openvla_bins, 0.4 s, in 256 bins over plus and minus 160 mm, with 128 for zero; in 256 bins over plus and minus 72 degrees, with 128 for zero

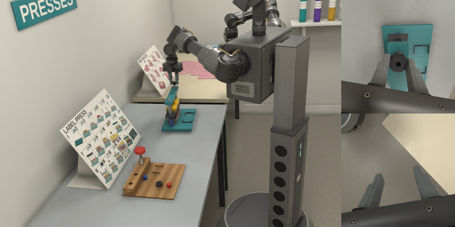R 405 -329 2410, 10 90 43, -70 -24 67, 52. L 21 -188 2186, 9 90 42, 90 10 -41, 28. Base. Camera 1759, -9 -90 -43

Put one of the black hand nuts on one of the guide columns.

128 128 128 128 128 128 120 128 134 131 128 128 128 0 128 128 128
